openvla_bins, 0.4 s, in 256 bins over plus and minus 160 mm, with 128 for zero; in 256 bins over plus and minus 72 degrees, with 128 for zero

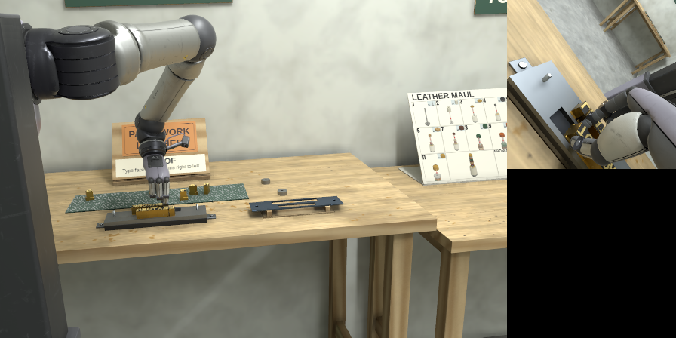R -209 81 1178, 3 96 28, 24 26 -94, 5, tips 14 26 104, 15 50 105, 6 38 53, -9 36 47. Base. Camera 435, -3 -96 -28

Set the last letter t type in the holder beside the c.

128 128 128 128 128 128 43 128 110 131 127 138 132 128 128 128 128 128 128 128 128 128
